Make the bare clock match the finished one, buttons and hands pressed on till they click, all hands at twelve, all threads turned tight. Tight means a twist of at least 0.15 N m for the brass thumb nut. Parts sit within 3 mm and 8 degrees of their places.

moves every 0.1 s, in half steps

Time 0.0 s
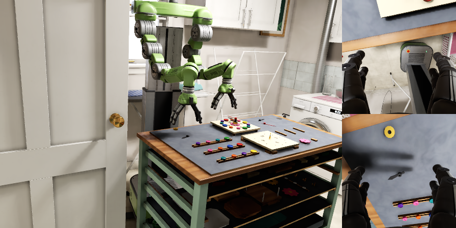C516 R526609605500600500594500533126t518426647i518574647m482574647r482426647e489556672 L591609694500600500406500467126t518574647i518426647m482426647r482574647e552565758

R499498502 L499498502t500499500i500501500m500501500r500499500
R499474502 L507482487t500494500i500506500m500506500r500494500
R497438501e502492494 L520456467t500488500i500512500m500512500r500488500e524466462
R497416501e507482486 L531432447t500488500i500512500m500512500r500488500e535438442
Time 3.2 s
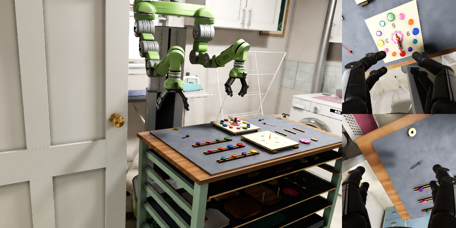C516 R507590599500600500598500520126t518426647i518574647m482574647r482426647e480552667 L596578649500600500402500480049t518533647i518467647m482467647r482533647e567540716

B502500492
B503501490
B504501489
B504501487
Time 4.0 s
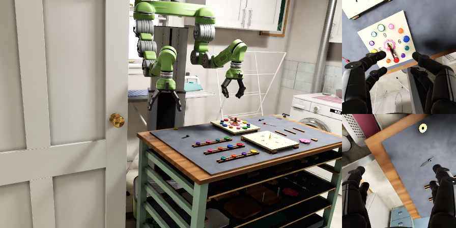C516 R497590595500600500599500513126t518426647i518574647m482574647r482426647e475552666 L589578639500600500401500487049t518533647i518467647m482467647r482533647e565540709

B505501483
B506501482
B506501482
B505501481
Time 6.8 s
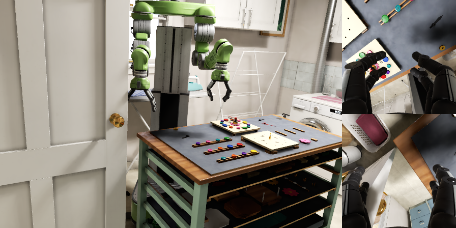C516 R467591591500600500600500493126t518426647i518574647m482574647r482426647e460552665 L566579615500600500400500507049t518533647i518467647m482467647r482533647e556540688

B502500494
B502501494
B502501494
B502500494
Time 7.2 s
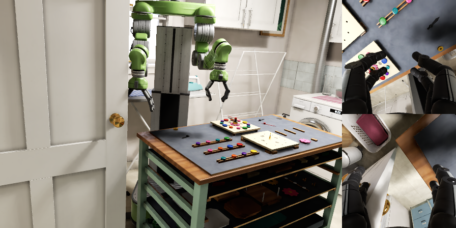C516 R464591591500600500600500491126t518426647i518574647m482574647r482426647e458552665 L564578613500600500400500509049t518533647i518467647m482467647r482533647e555540687

B502500493
B502500492
B502501492
B503500492
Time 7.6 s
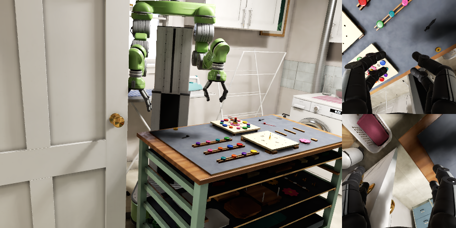C516 R461591591500600500599500489126t518426647i518574647m482574647r482426647e457552665 L561578611500600500401500511049t518533647i518467647m482467647r482533647e554540685

B503500491
Rr500499500 B503500491
B502501490
R489500500 B497498513
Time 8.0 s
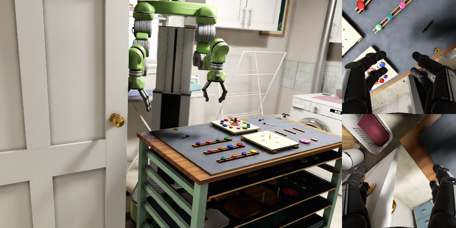C516 R460590592499600500599501487126t518426647i518574647m482574647r482425647e455552665 L560579609499600500401499513049t518533647i518467647m482467647r482533647e553540682

Rr500501500 B493496526
Rr500501500
hold
hold
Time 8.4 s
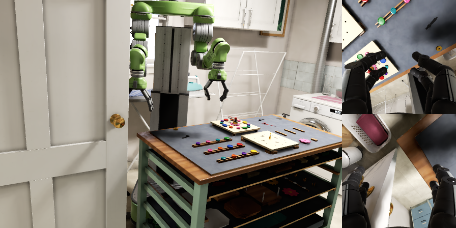C516 R463591592500600500600500491126t518426647i518574647m482574647r482426647e458552665 L562578614500600500400500509049t518533647i518467647m482467647r482533647e554540687

hold
R504500499
hold
hold
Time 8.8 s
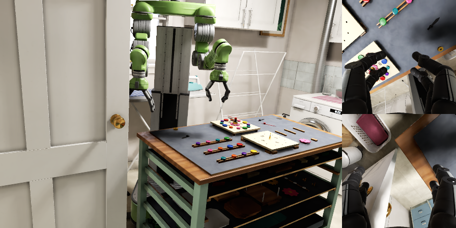C516 R465591591500600500600500491126t518426647i518574647m482574647r482426647e458552665 L564579613500600500400500509049t518533647i518467647m482467647r482533647e555540687

hold
hold
hold
hold
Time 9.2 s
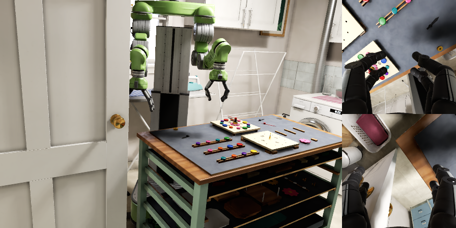C516 R464591592500600500600500491126t518426647i518574647m482574647r482426647e458552665 L563578614500600500400500509049t518533647i518467647m482467647r482533647e555540687

hold
hold
hold
hold
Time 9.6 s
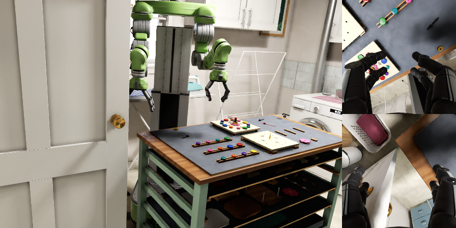C516 R464591591500600500600500491126t518426647i518574647m482574647r482426647e458552665 L563579613500600500400500509049t518533647i518467647m482467647r482533647e555540687

R498502506 L499502504
R499512504e501512498 L499512504e499514496
R499528504e499528497 L499528502e499530496
R499542502e501540498 L499544502e499544496
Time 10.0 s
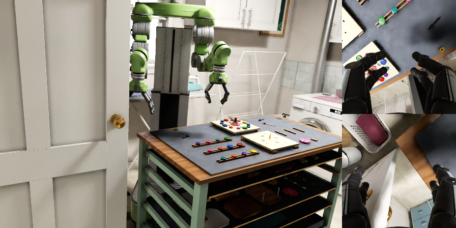C516 R464595592500600500600500491126t518426647i518574647m482574647r482426647e458555665 L563583614500600500400500509049t518533647i518467647m482467647r482533647e555543687

R499552502e500544500 L499554502e501550498
R499550502e500544500 L499550502e501548498
R499544504e501542498 L499544504e499546496
R499538504e501540498 L499538504e499542496
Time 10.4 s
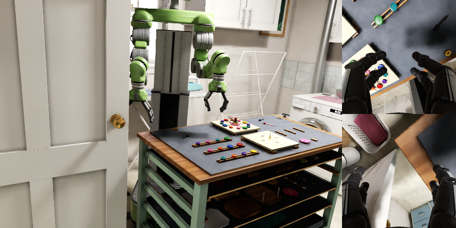C516 R464606591500600500600500491126t518426647i518574647m482574647r482426647e458565665 L563593614500600500400500509049t518533647i518467647m482467647r482533647e555553687

R501540504e501540498 L499540504e499542496
R499538504e501540498 L499538502e499542496
R499540502e499540497 L499540502e499542496
R499536502e499540496 L499538502e499540496
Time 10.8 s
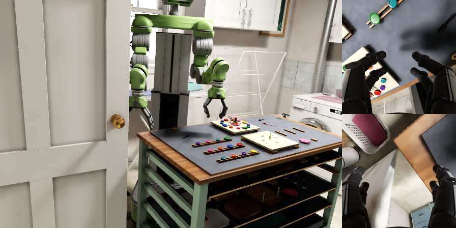C516 R464614591500600500600500491126t518426647i518574647m482574647r482426647e458573665 L563602614500600500400500509049t518533647i518467647m482467647r482533647e555562687

R499528504e500536494 L499528502e499534496
R499512504e499520496 L499512504
hold
L499498504
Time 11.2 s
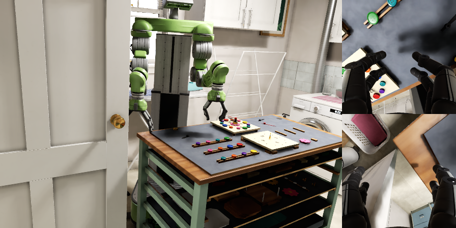C516 R464617591500600500600500491126t518426647i518574647m482574647r482426647e458579665 L563605614500600500400500509049t518533647i518467647m482467647r482533647e555566687

hold
hold
R497494522500502500500
R494490540500506500500
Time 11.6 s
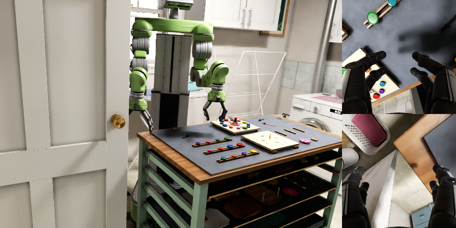C516 R464617594500600500600500490126t518426647i518574647m482574647r482426647e458579666 L563605613500600500400500509049t518533647i518467647m482467647r482533647e555566687

R493488550500508500500
R490486558500508500500
R486482571500512500500
R482480576500514500500
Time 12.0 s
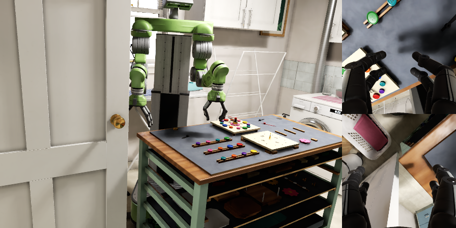C516 R462614606500600499599500483126t518426647i518574647m482574647r482426647e457580676 L563605614500600500400500509049t518533647i518467647m482467647r482533647e555566687

R467478577500516500500
R442476581502522501500
R417476575503526499500
R398478562501526498500
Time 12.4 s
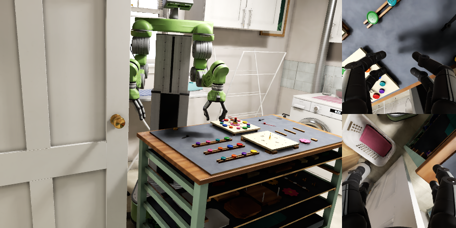C516 R449610622500600500595500468126t518426647i518574647m482574647r482426647e452576692 L563605614500600500400500509049t518533647i518467647m482467647r482533647e555566687

R387482545500526500500
R382484535502526501500
R381484532502526501500
R381484532501524503500
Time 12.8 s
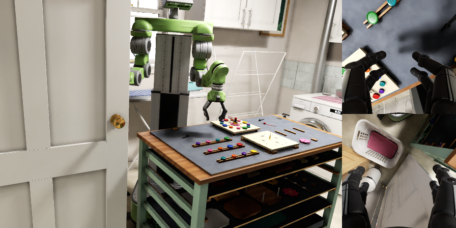C516 R425607629501600500587499451126t518426647i518574647m482574647r482426647e445572698 L563605614500600500400500509049t518533647i518467647m482467647r482533647e555566687

R392486530499520502500
R410486526499514502500
R441490517499508502500
R474494508
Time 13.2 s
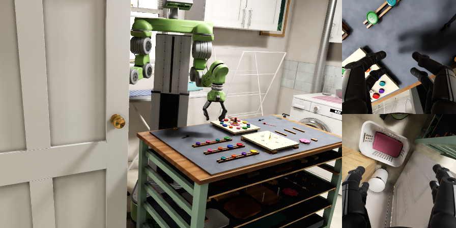C516 R408605634501600500582499443126t518426647i518574647m482574647r482426647e439570699 L563605614500600500400500509049t518533647i518467647m482467647r482533647e555566687

R495498502
Re502490501 Le501502498
hold
hold
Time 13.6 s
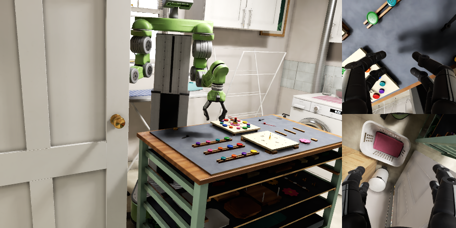C516 R408605634500600500582500443126t518426647i518574647m482574647r482426647e439568699 L563605614500600500400500509049t518533647i518467647m482467647r482533647e555566687

hold
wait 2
R502498501
hold
hold
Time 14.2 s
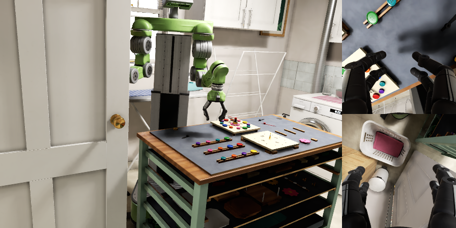C516 R409605633500600500582500443126t518426647i518574647m482574647r482426647e439569699 L563605614500600500400500509049t518533647i518467647m482467647r482533647e555566687

hold
B501500496
B505501483
B509502465
B514502449
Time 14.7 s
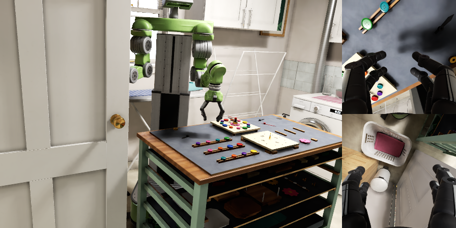C516 R404604637500600500580500440126t518426647i518574647m482574647r482426647e437569701 L557605610500600500401500513049t518533647i518467647m482467647r482533647e552566682

B517502439
B518502434
B517503435
B516502441
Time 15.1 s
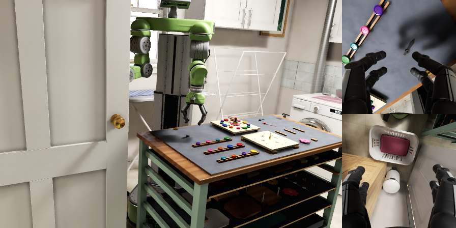C516 R385605648500600500567500426126t518426647i518574647m482574647r482426647e430569706 L531605594500600500405500531049t518533647i518467647m482467647r482533647e540566667

B512502454
B507501471
hold
B501500497
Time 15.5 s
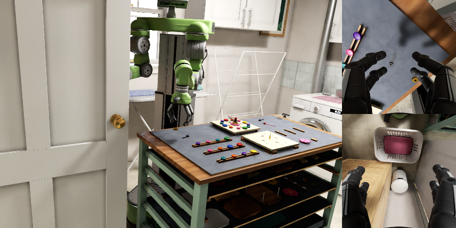C516 R377605657500600500560500420126t518426647i518574647m482574647r482426647e427569710 L517605589500600500408500540049t518533647i518467647m482467647r482533647e533566661

B501500498
B501500496
B502500494
B502501492
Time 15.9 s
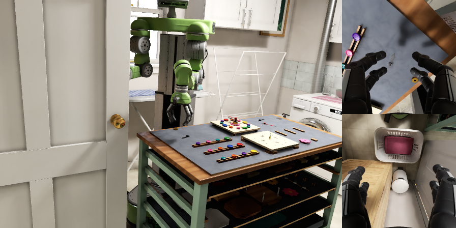C516 R377604658500600500559500419126t518426647i518574647m482574647r482426647e427569710 L516605588500600500409500541049t518533647i518467647m482467647r482533647e532566660

B503501490
B503501489
B504500488
B503501486
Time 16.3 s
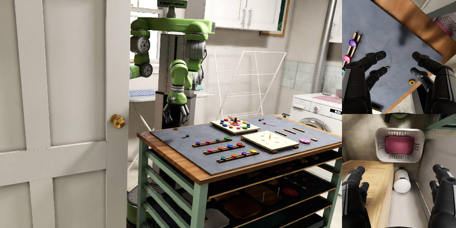C516 R374604661500600500557500418126t518426647i518574647m482574647r482426647e426569711 L511605587500600500410500544049t518533647i518467647m482467647r482533647e529566658

B504501485
B504501484
B505500484
B504501483
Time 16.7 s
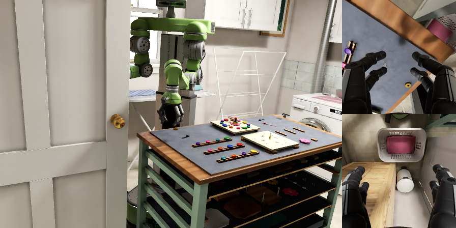C516 R370605665500600500553500415126t518426647i518574647m482574647r482426647e424569713 L504605585500600500412500548049t518533647i518467647m482467647r482533647e526566655

B505501482
B505501481
B505501481
B505501482
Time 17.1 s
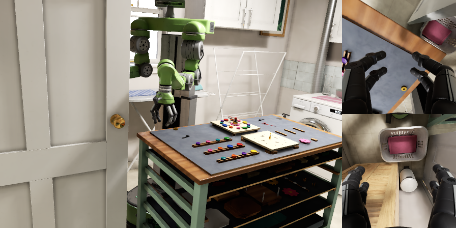C516 R366605670500600500548500412126t518426647i518574647m482574647r482426647e423569715 L496605583500600500415500553049t518533647i518467647m482467647r482533647e521566652

B505501482
B505500482
B504501483
B504501484
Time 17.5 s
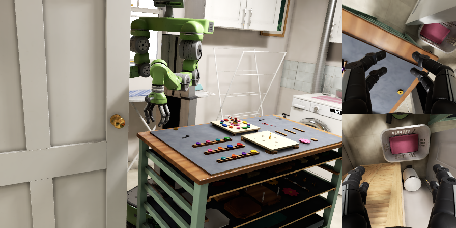C516 R363605675500600500544500410126t518426647i518574647m482574647r482426647e422569718 L488605581500600500418500557049t518533647i518467647m482467647r482533647e516566649

B504501484
B504500485
B504500487
B503501488
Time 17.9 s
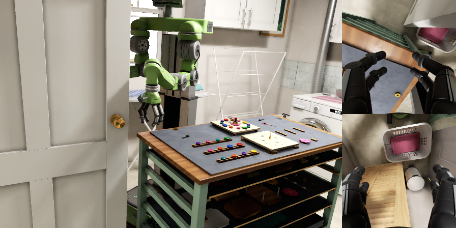C516 R360604680500600500540500408126t518426647i518574647m482574647r482426647e421569720 L481605581500600500420500560049t518533647i518467647m482467647r482533647e512566647

B503501489
B502501491
B502500493
B501500494
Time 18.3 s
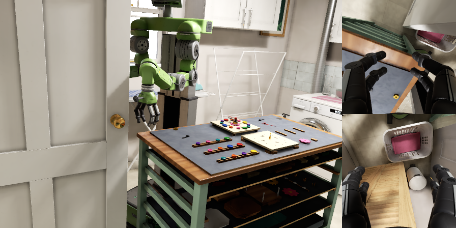C516 R359605682500600500537500407126t518426647i518574647m482574647r482426647e420569721 L477605580500600500422500562049t518533647i518467647m482467647r482533647e510566646

B501500496
B501500498
hold
B500500499
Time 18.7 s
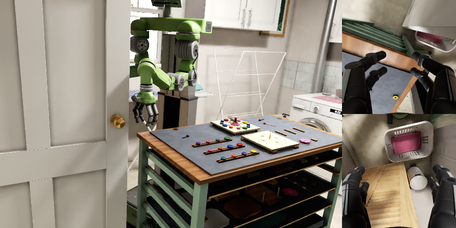C516 R358605683500600500537500407126t518426647i518574647m482574647r482426647e420569721 L475605580500600500422500563049t518533647i518467647m482467647r482533647e509566645

B500500498
B501500496
B502500495
B502501494
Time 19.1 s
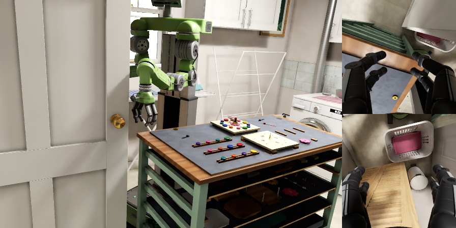C516 R358604684500600500536500407126t518426647i518574647m482574647r482426647e420569722 L474605580500600500423500564049t518533647i518467647m482467647r482533647e508566645

B502501494
B502500493
B502500492
B502500491
